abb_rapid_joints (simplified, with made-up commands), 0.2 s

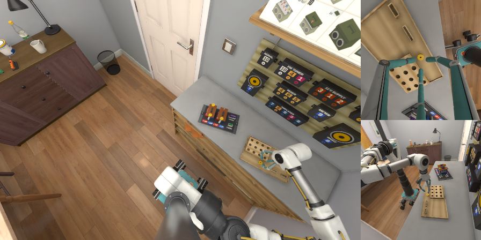R joints 82 67 -89 122 83 -86 -74, 495 -312 78, 0 0 -100, -63 78 0, 32, tips 0 -23 199, 20 11 200, -19 11 199. Torso joints 362. Base. Camera 49 27 1044, 31 26 -91, 63 -77 -1
MoveAbsJ [82.4,66.5,-88.7,121.6,82.7,-85.8,-73.7], v10, fine, tool0;
g_MoveTo 32.3;
Set_thumb [0.0,-22.5,199.2];
Set_index [20.0,10.9,199.7];
Set_middle [-19.3,11.4,199.4];
Set_torso [362.4];
Set_base [0.0,0.0,0.0];

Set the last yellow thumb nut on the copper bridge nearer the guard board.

MoveAbsJ [80.2,66.7,-89.7,121.2,80.2,-83.6,-75.4], v100, fine, tool0;
g_MoveTo 31.6;
Set_index [19.8,11.0,199.7];
Set_middle [-19.2,11.3,199.5];
Set_base [0.0,-0.1,0.0];
